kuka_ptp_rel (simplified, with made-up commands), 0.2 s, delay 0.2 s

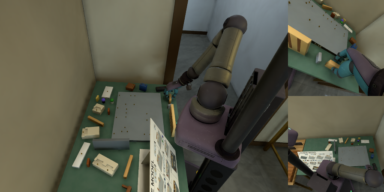R joints 88 59 23 114 51 22 -146, 298 -274 38, 0 0 -100, 93 36 0, 11, tips 15 34 124, 24 60 125, 6 60 125, -10 40 59, -21 40 54. Torso joints 793. Base. Camera 74 635 889, 31 -66 -68, -89 -46 4

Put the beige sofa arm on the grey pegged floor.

PTP_REL {A1 -2.02, A2 -4.38, A3 -1.15, A4 1.29, A5 -2.36, A6 3.53, A7 2.79}
GRIP(0.0)
SET_thumb({thumb_x 0.9, thumb_y 0.5, thumb_z -0.7})
SET_little({little_x -0.3, little_y 0.9, little_z -1.8})
